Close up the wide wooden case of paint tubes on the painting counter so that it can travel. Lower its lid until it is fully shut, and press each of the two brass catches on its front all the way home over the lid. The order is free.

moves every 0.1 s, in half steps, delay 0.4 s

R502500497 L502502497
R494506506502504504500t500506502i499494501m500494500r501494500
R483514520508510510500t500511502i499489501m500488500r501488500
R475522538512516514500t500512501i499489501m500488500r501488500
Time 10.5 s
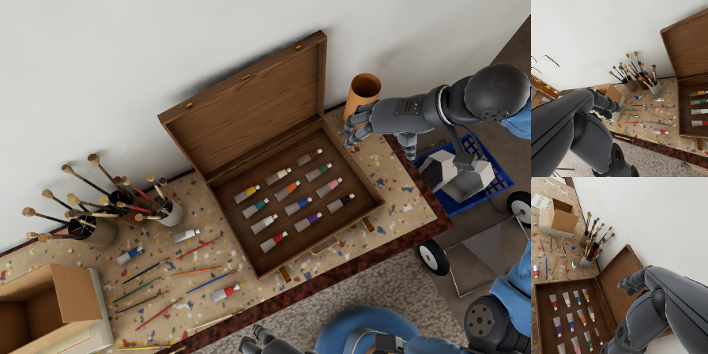C569 R542647317500600500407500536096t517487622i529606624m506607625r482607621e629640294 L497645229500600500593500464096t517513622i529394623m506393625r482393621e508623145

R465526554516520516500t500512500i499488500m500488500r501489500
R460532563517522519500t500510500i499488500m500488500r501488500
R459534569517522522500t500511500i499489500m500488500r501488500
R462534575520522521500t500513500i499489500m500488500r501488500
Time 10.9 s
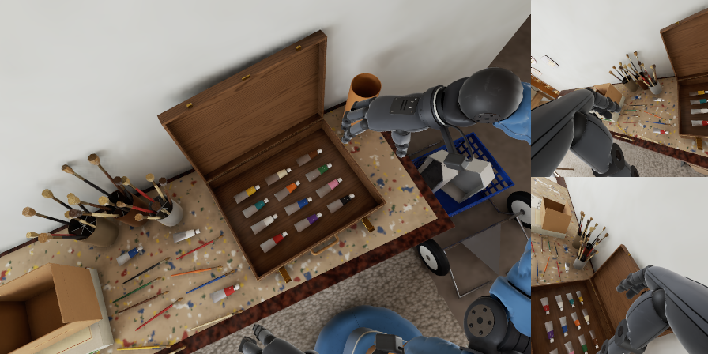C569 R539649321496600504409494541086t517495624i528597625m506599625r483598621e629641295 L497645229500600500593500464096t517513622i529394623m506393625r482393621e508623146

R465536579520522521500t500511500i499489500m500488500r501488500
R465536579518520520500t500510500i499488500m500488500r501488500
R465536582517520519500t500509500i499495500m500495500r500495500
R469536584517520519500t500502500i500496500m500496500r500496500
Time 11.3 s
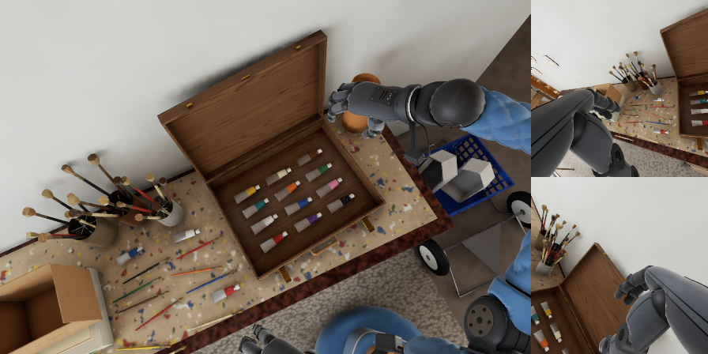C569 R530655337483597517419476553059t517508624i527583625m506584625r484584621e629644298 L497645229500600500593500464096t517513622i529394623m506393625r482393621e508623146

R472534586517520519500t500503500m500498500
R474534587515518518500t500502499i500497499
R474534587514518515500t500511498i499493499m500497499
R476534588514518515500t500503500i500498500m500499500
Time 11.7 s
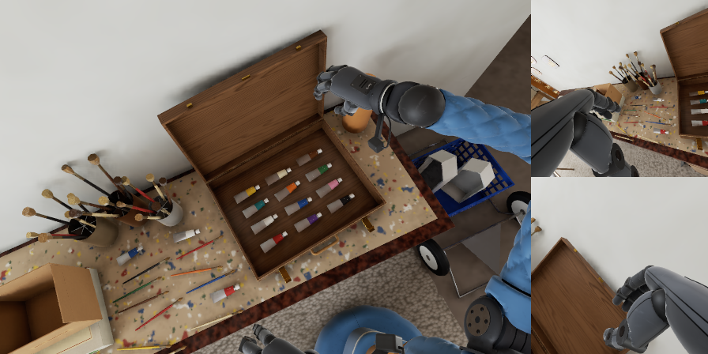C569 R522663356474591532432459560035t517521624i526572625m506572625r485572621e625648301 L497645229500600500593500464096t517513622i529394623m506393625r482393621e508623145

R477532589514516515500t500507499i500497500m500498500
R480532588514516515500t500496501i500504501m500501501
R481530582512514514500i500503500m500501500
R485524568512512512500
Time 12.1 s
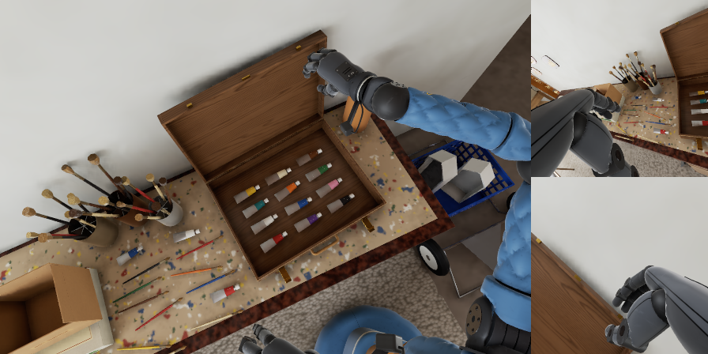C569 R515670376469584545446445564025t517526623i525567624m506570624r485570621e617651305 L497645229500600500593500464096t517513622i529394623m506393625r482393621e508623145

R489516549508508510500
R495508527
R500502507502502504500
R502500497502502501500
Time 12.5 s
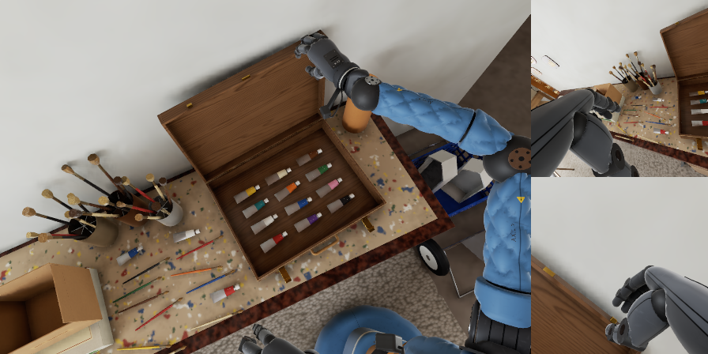C569 R511677395466576556459435564028t517525624i526569625m506570625r485570621e605655309 L497645229500600500593500464096t517513622i529394623m506393625r482393621e508623145

hold
R502500497
R499504506
R494512518
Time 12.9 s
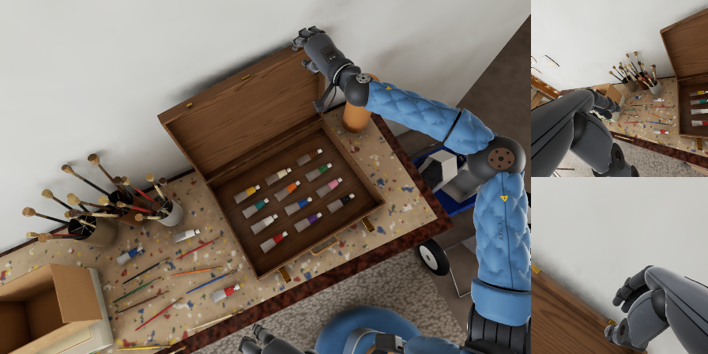C569 R509678401465573559463432563030t517524624i526570624m506570625r485570621e599657310 L497645229500600500593500464096t517513622i529394623m506393625r482393621e508623145

R489520526
R485526529
R487528522
R493528512
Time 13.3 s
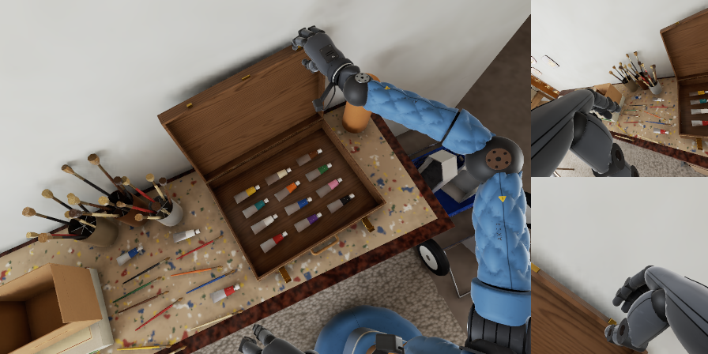C569 R509679402466573559463432563030t517524624i526570624m506570625r485570621e598657311 L497645229500600500593500464096t517513622i529394623m506393625r482393621e508623145

R501524498
R507516488
R513508478
R520500466
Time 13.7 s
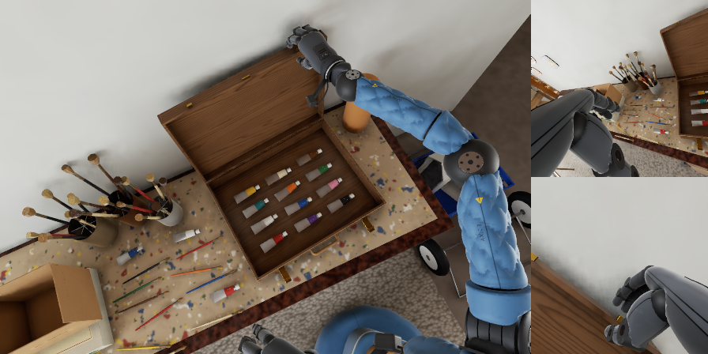C569 R506684408466574559463432563030t517524624i526570624m506570625r485570621e588660311 L497645229500600500593500464096t517513622i529394623m506393625r482393621e508623145

R528498454
R533498445
R536500440
R534502439
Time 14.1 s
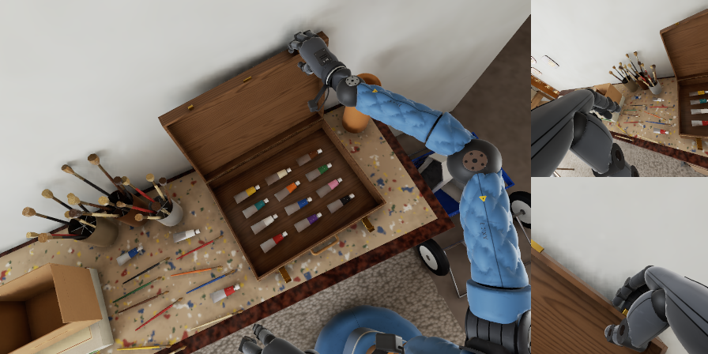C569 R507687406466573559463432563030t517524624i526570624m506571625r485570621e591662312 L497645229500600500593500464096t517513622i529394623m506393625r482393621e508623145

R533506441500500500500
R533508441502500501500
R531512440505500503500t500498500i500502500m500502500r500502500
R529514436510500506500t500499500i500501500m500499500r500500499
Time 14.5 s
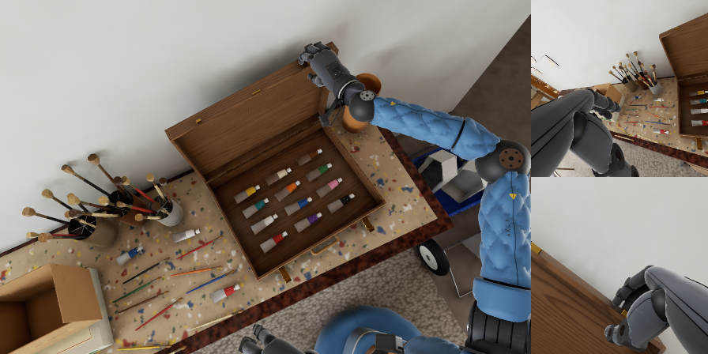C569 R514687394466573559463432563030t517524624i526570624m506571625r485570621e607666312 L497645229500600500593500464096t517513622i529394623m506393625r482393621e508623145

R523516430513498505500t500495500i500505500m500504500r500504500
R516518426513496505500t500499500i500501500m500501500r500501500
R507520422510496506500t500494500i500505500m500506500r499506500
R502524419507496504500t500499500i500501500m500501500r500501500
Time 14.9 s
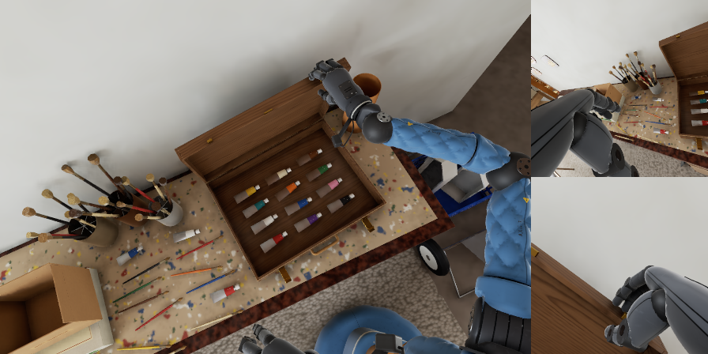C569 R520688382464570561465429561032t517523624i526571624m506571625r485571621e619681312 L497645229500600500593500464096t517513622i529394623m506393625r482393621e508623145

R495530415505496503500t500494499i500505500m500505500r500505500
R488536414505496503500t500499499i500501500m500502500r500501500
R484540414502496504500t500493499i500505500m500506500r499506500e498514496
R482544413502496504500t501497500i500502500m500502500r500502500e496508500
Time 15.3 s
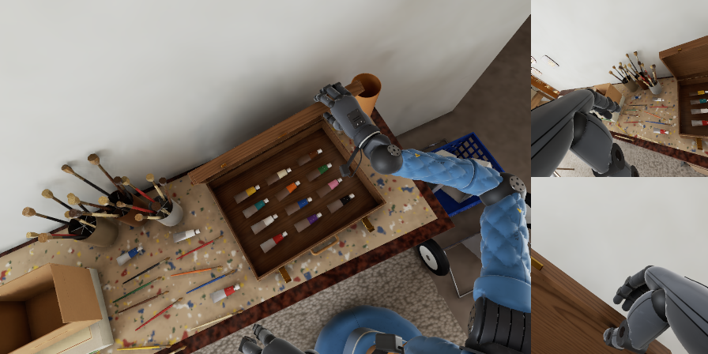C569 R522692366459563566467422554040t517518624i526575625m506575625r485575621e625702308 L497645229500600500593500464096t517513622i529394623m506393625r482393621e508623145

R481548414505496503500t501492500i501506500m500506500r499506500e490510501
R480550416505496503500t501497500i500502500m500502500r500502500e483514501
R483550420502496504500t500493500i501506500m500506500r499506500
R483552423502494504500t500498500i500501500m500502500r500502500
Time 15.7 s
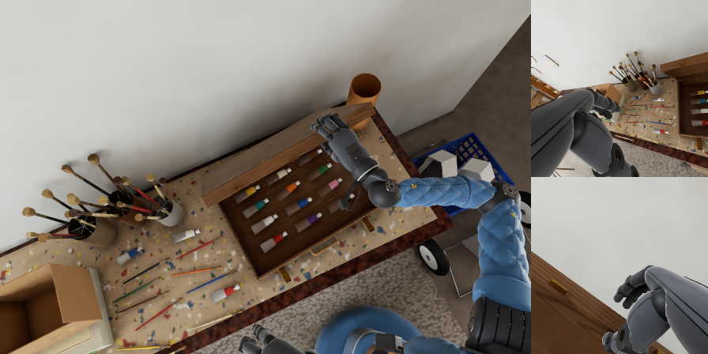C569 R519699348456559567468420550050t516512623i526578625m506579625r485579621e626710306 L497645229500600500593500464096t517513622i529394623m506393625r482393621e508623146

R487556427504494505500t500495500i501506500m500506500r499506500
R491558434504496505500t501498500i500502500m500502500r500502500e485556475
R496560440502496504500t501494500i501507500m500506500r499507500
R504560446502496504500t501497500i500503500m500502500r500502500
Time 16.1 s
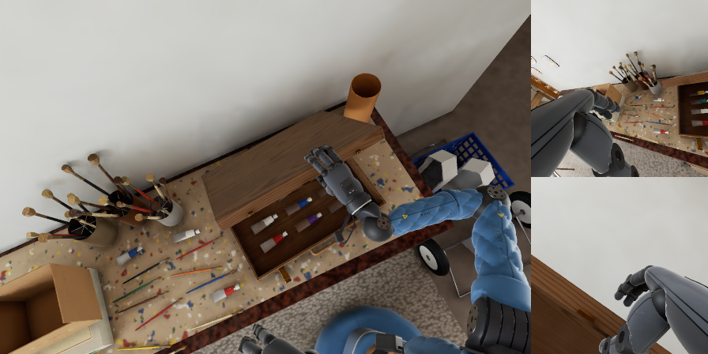C569 R515709330452556568469417547063t517504623i527583625m506584625r484584621e623715305 L497645229500600500593500464096t517513622i529394623m506393625r482393621e508623146

R511564455504496505500t500495500i501507500m500507500r499507500
R515568463504494505500t500498500i500503500m500502500r500502500e521522473
R519574465504494505500t500496500i501506500m500506500r499506500e525518473
R522582464504496505500m500504500e526522469
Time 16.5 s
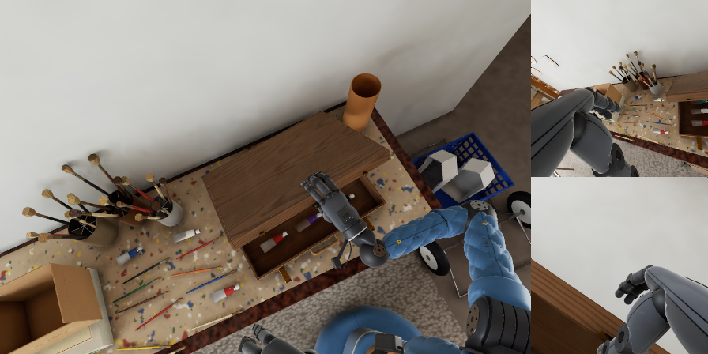C569 R513722316448552567471415544073t517499623i527588625m506589625r484589621e620728299 L497645229500600500593500464096t517513622i529394623m506393625r482393621e508623146

R522590464504496505500t500500501e523526465
R519592467504494505500t500503501e519526465
R516590473504496505500t500505501e511524469
R512584479502498504500t500505501
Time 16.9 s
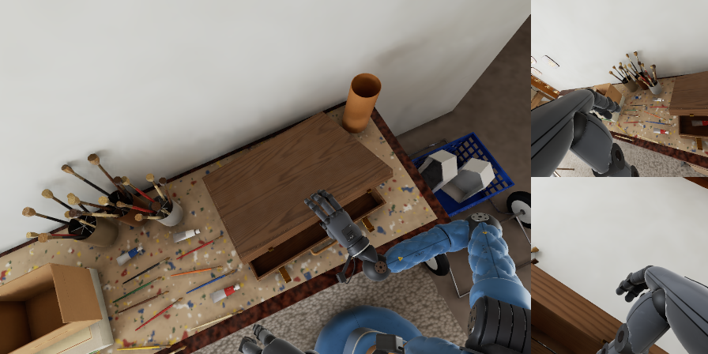C569 R517737308444548567472413540085t517493623i528594625m506594625r483594621e625734292 L497645229500600500593500464096t517513622i529394623m506393625r482393621e508623146

R510572483t500505501
R512560479
R512548479t500504501
R510540483t500504501
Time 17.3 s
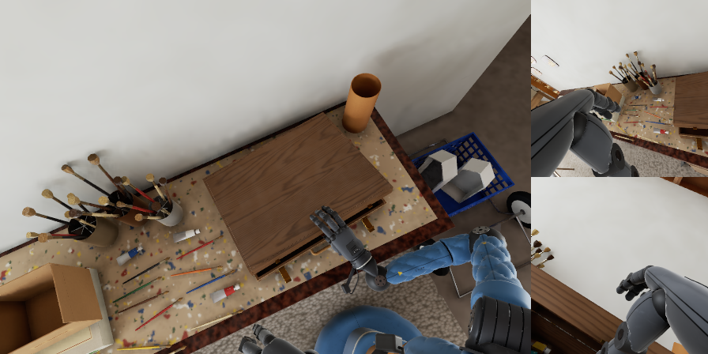C569 R520756302440544567474410536086t517494623i528596625m506596625r483596621e629740284 L497645229500600500593500464096t517513622i529394623m506393625r482393621e508623146

R508532486
R506526490
R505524491t499503500
R504518493
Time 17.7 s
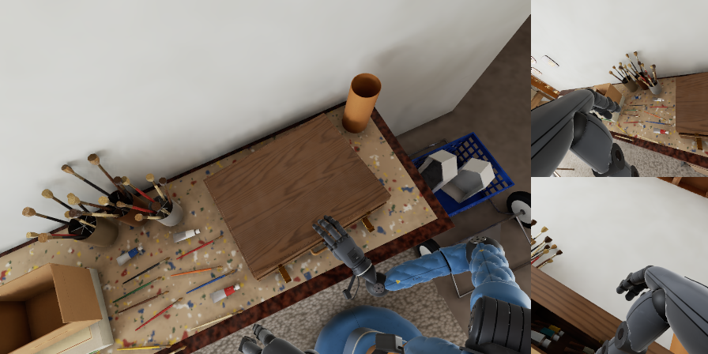C569 R522769298440544567475410536084t517496624i528596625m506596625r483596621e629745278 L497645229500600500593500464096t517513622i529394623m506393625r482393621e508623146

R504516493
R505514491t500503500
R505510491
Rt500499500
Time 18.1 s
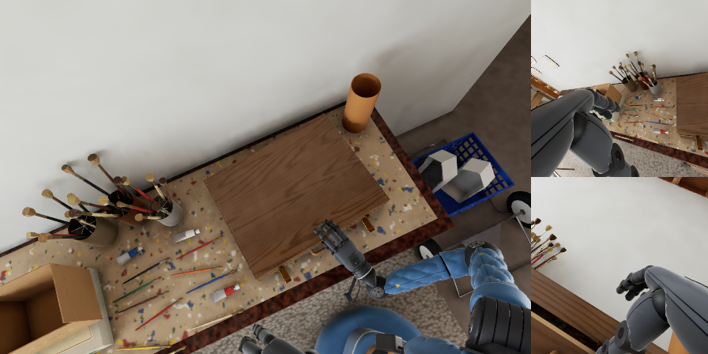C569 R524774296440544567474410536083t517497624i528596625m506596625r483596621e629747275 L497645229500600500593500464096t517513622i529394623m506393625r482393621e508623146

Rt500497500
hold
hold
hold
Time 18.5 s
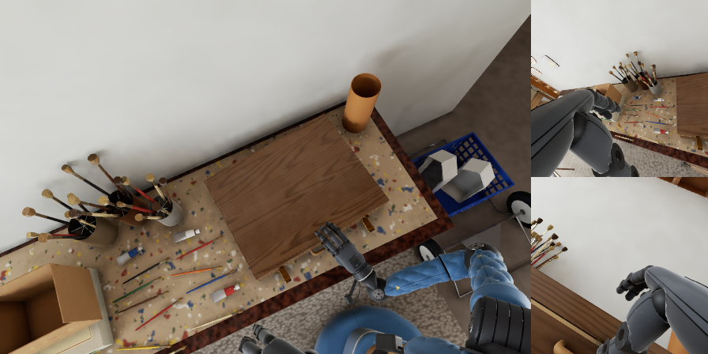C569 R524776295440544567474410536080t517500624i528596625m506596625r483596621e629748274 L497645229500600500593500464096t517513622i529394623m506393625r482393621e508623146

hold
R500502496
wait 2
R504500498
R515498490503498499500
R532494482504494498500
R558494481505490496500
R579496484509486493500e550440537
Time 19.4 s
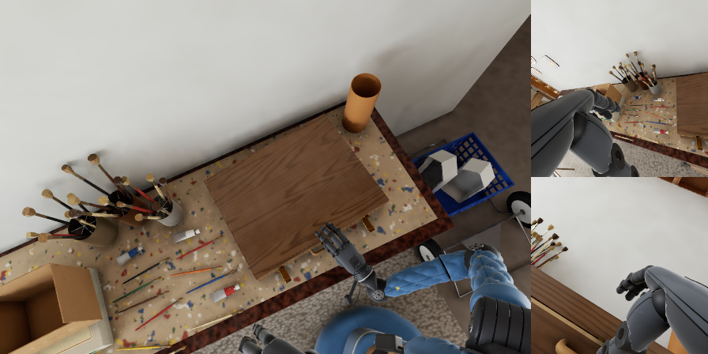C569 R524777295440544567474410536083t516497624i528596625m506596625r483596621e629748273 L497645229500600500593500464096t517513622i529394623m506393625r482393621e508623146

R594504495511484493500e550424549
R600510508512482491500
R599518522513480489500
R591526531515480490500
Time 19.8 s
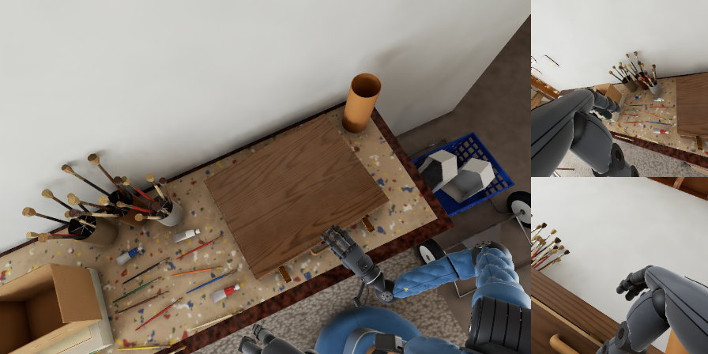C569 R531776292438544565471410533083t516497624i528596625m506596625r483596621e635743275 L497645229500600500593500464096t517513622i529394623m506393625r482393621e508623146

R576536533514482492500
R559542533510486494500
R532538533505492496500
R508528533
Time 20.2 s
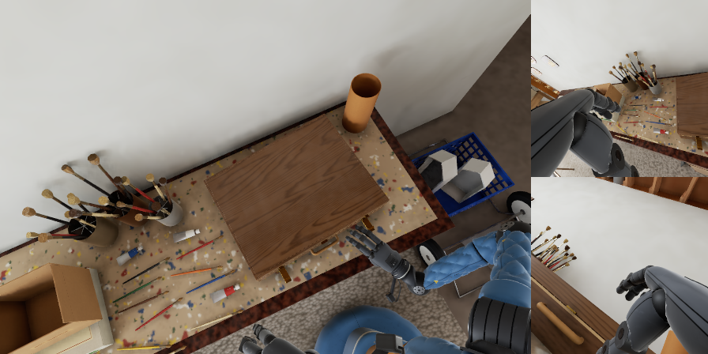C569 R552777293432543560461410520083t516497624i528596625m506596625r483596621e644726286 L497645229500600500593500464096t517513622i529394623m506393625r482393621e508623146

R493510528
R489492522
R494472510
R498458503
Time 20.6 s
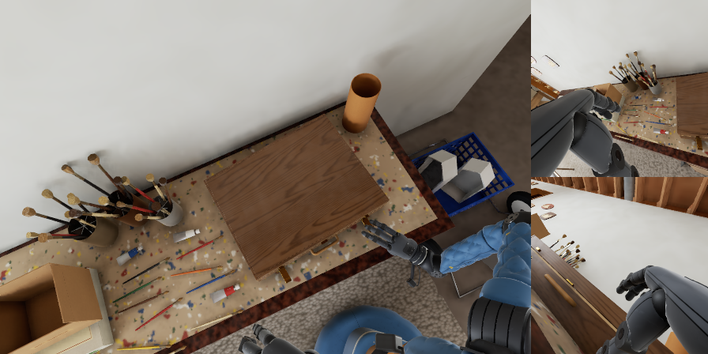C569 R565785301428542555455411509083t516497624i528596625m506596625r483596621e644721289 L497645229500600500593500464096t517513622i529394623m506393625r482393621e508623146

R496450507
R492452514502500501500t500501500
R489462519
R485474521
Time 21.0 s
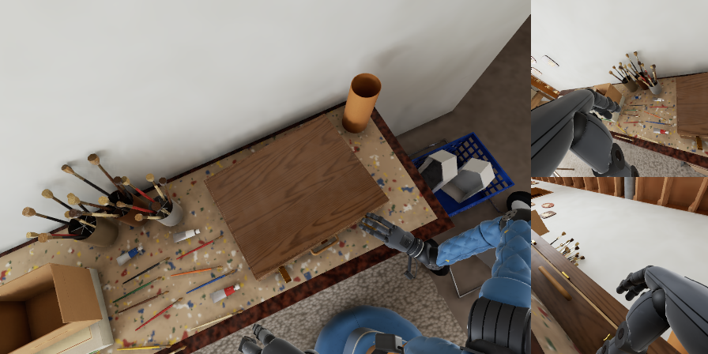C569 R563784306428542555455411509083t517496624i528596625m506596625r483596621e643719291 L497645229500600500593500464096t517513622i529394623m506393625r482393621e508623146

R488484521
R491490515
R496496507
hold
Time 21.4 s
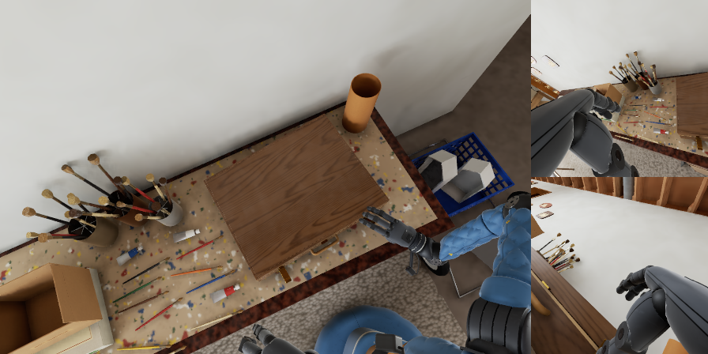C569 R561774309428542555455411509083t517496624i528596625m506596625r483596621e641710298 L497645229500600500593500464096t517513622i529394623m506393625r482393621e508623146

hold
R503502483
R503504464
R492506444500498500500
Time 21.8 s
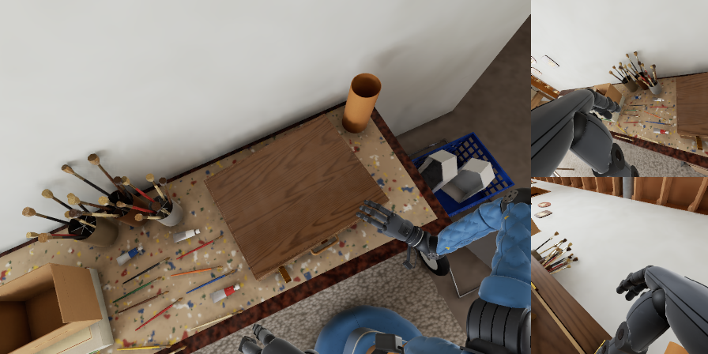C569 R559771312428542555455411509083t517497624i528596625m506596625r483596621e639707300 L497645229500600500593500464096t517513622i529394623m506393625r482393621e508623146

R475504429501496498500
R452506425501494498500
R435508426500494500500
R421508430500494500500
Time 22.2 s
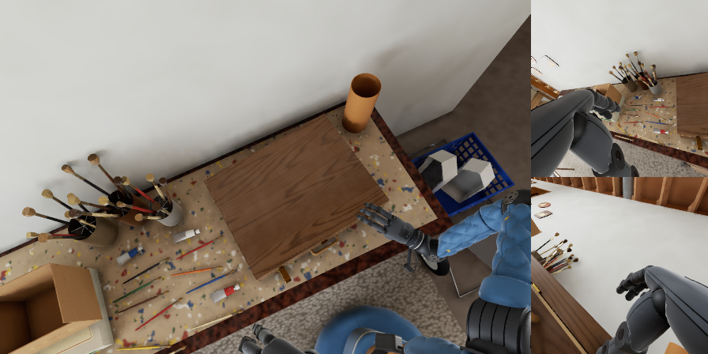C569 R559771309428542555455411509083t517497624i528596625m506596625r483596621e640708299 L497645229500600500593500464096t517513622i529394623m506393625r482393621e508623146

R417508432500492500500
R413510434500492500500
R410512437498492499500
R409512438499492497500
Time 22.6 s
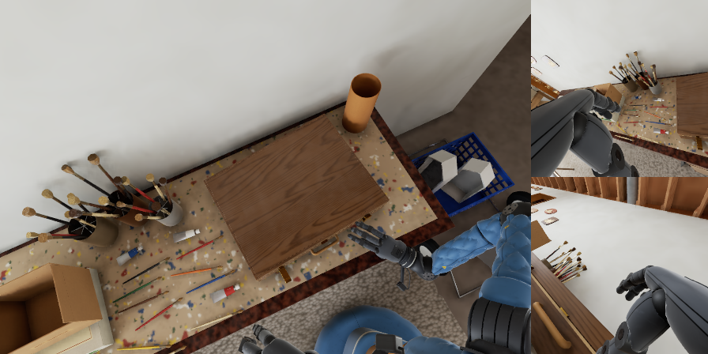C569 R549772294426542553454411507083t517497624i528596625m506596625r483596621e642719293 L497645229500600500593500464096t517513622i529394623m506393625r482393621e508623146

R409514438501492498500
R411518442500492500500
R413520443498492499500
R416524445498492499500
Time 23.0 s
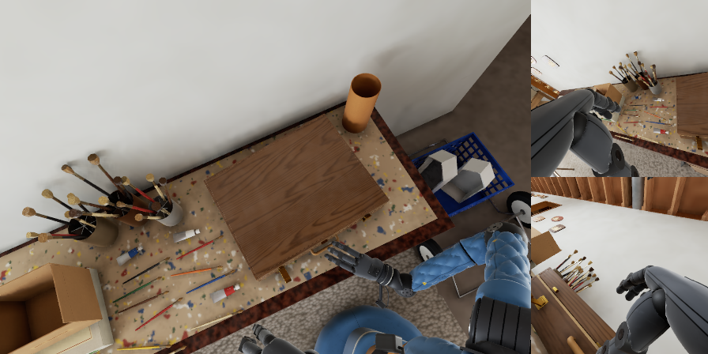C569 R530774280424542550454411505083t517497624i528596625m506596625r483596621e637735284 L497645229500600500593500464096t517513622i529394623m506393625r482393621e508623146

R420528450500492500500
R430532461501494498500
R441534474499496497500
R455532494
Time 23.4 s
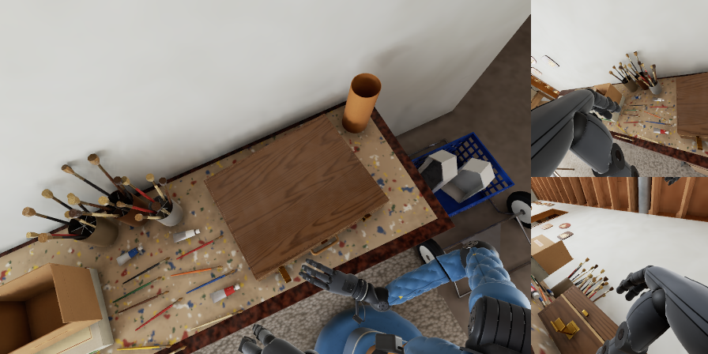C569 R510778267422543546453412503083t517497624i528596625m506596625r483596621e625749274 L497645229500600500593500464096t517513622i529394623m506393625r482393621e508623146

R468526511500498500500
R482508519
R488490521
R495472513
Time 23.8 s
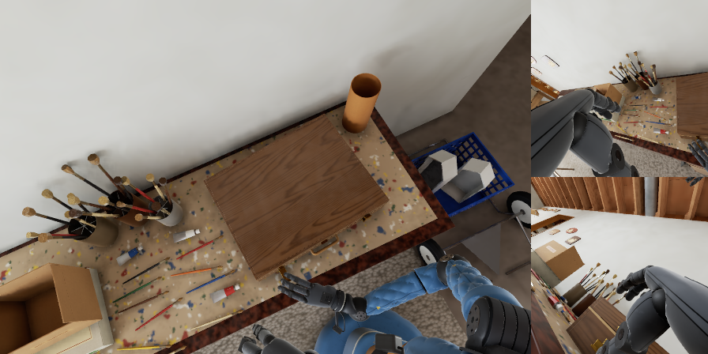C569 R494784259421543543452412501083t517497624i528596625m506596625r483596621e611757267 L497645229500600500593500464096t517513622i529394623m506393625r482393621e508623146

R498456503
R499450506
R492452514
R488462521
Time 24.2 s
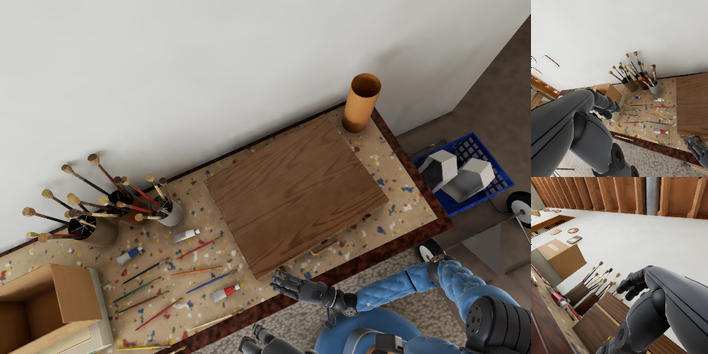C569 R489786262420543542452412501083t517497624i528596625m506596625r483596621e606757268 L497645229500600500593500464096t517513622i529394623m506393625r482393621e508623146

R487474522
R488484521
R491492515
R496496507
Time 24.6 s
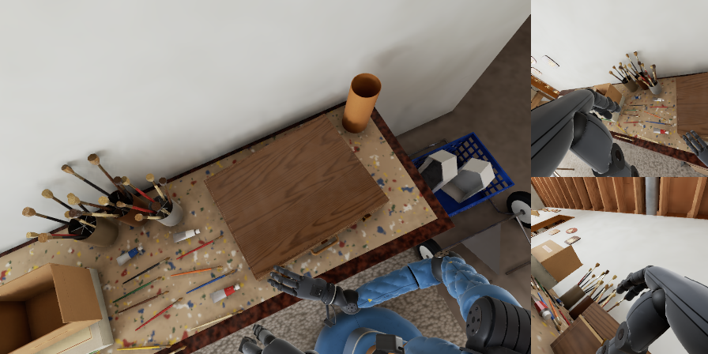C569 R488776265420544542452412501083t517497624i528596625m506596625r483596621e609756270 L497645229500600500593500464096t517513622i529394623m506393625r482393621e508623146

R499500502
hold
hold
R507500488
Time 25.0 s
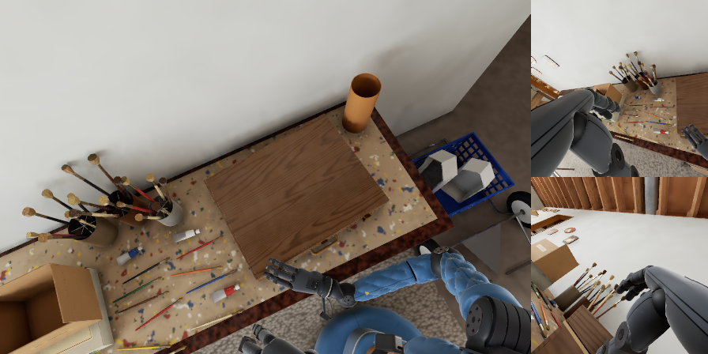C569 R485771269420544542452412501083t517497624i528596625m506596625r483596621e608755273 L497645229500600500593500464096t517513622i529394623m506393625r482393621e508623146

R515494474t499497500i500503500m500504500r500503500
R520478466t500496500i500505500m500505500r500505500
R520460463501500503500t500497500i500503500m500503500r500503500
R518440466t500495499i501506499m500506500r499507500e513498501
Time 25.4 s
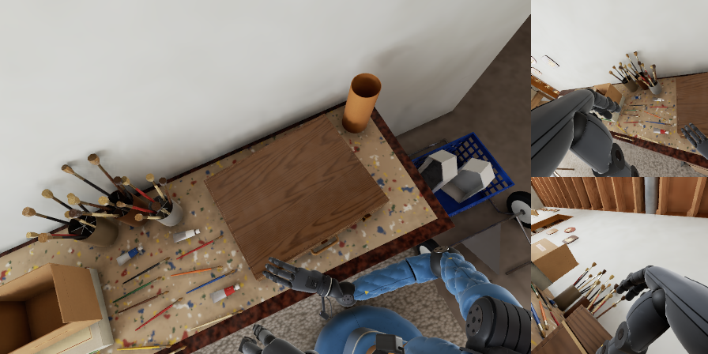C569 R485771270421544542452412501083t517497624i528596625m506596625r483596621e607754273 L497645229500600500593500464096t517513622i529394623m506393625r482393621e508623146

R514426473t500497499i500503500m500503500r500503500
R511422481502500501500t500495499i500505499m500506500r499506500
R512428488502500504500
R509448493
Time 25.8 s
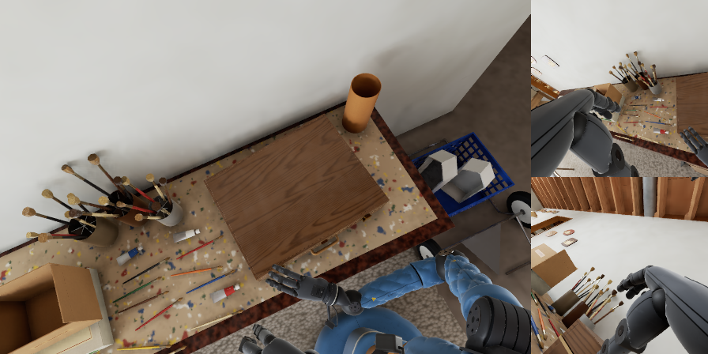C569 R489765263420543542453412501091t517493624i528600625m506600625r483600621e611755271 L497645229500600500593500464096t517513622i529394623m506393625r482393621e508623146

R505470496
R502486497
hold
hold
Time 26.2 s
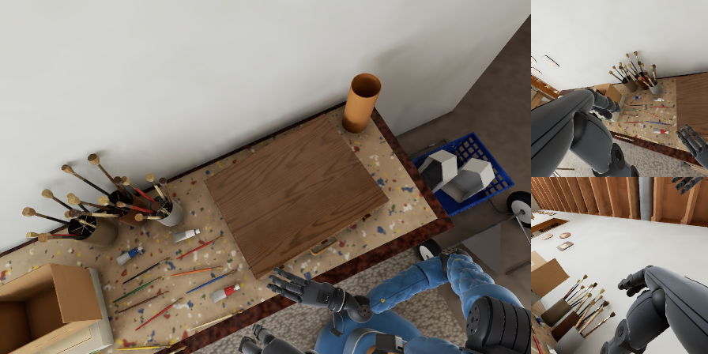C569 R491748260420541543454411500096t516488622i529606624m506607625r482607621e613754272 L497645229500600500593500464096t517513622i529394623m506393625r482393621e508623146

hold
hold
hold
hold
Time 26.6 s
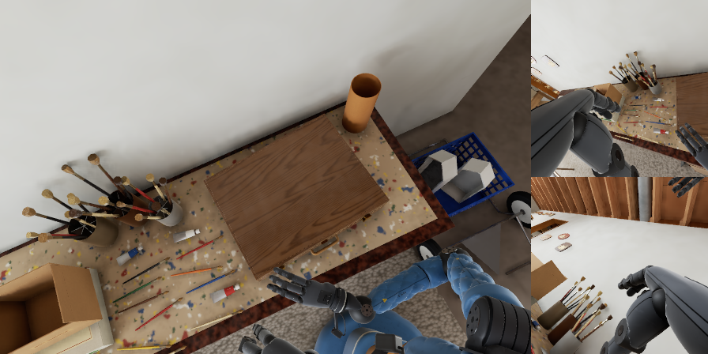C569 R492745259419541543454411500096t516487622i529606623m506607625r482607621e613754272 L497645229500600500593500464096t517513622i529394623m506393625r482393621e508623146

hold
hold
hold
hold
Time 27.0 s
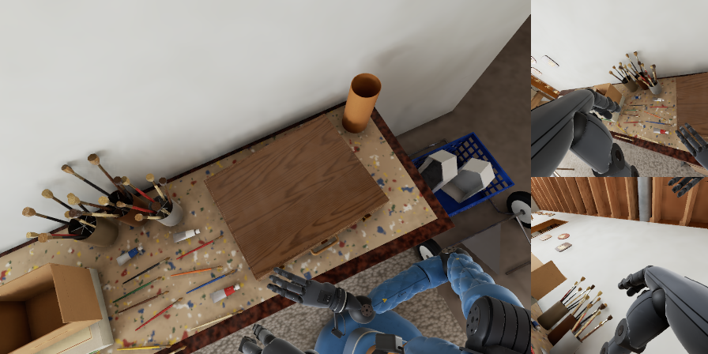C569 R492745259419541543454411500096t516487622i529606623m506607625r482607621e613754272 L497645229500600500593500464096t517513622i529394623m506393625r482393621e508623146

hold
hold
hold
hold
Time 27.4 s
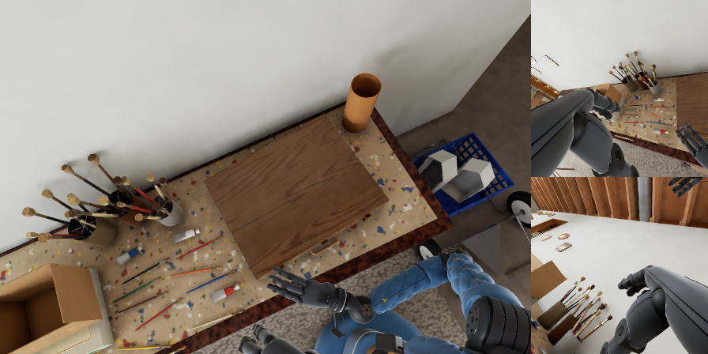C569 R492745259419541543454411500096t516487622i529606623m506607625r482607621e613754272 L497645229500600500593500464096t517513622i529394623m506393625r482393621e508623146

done
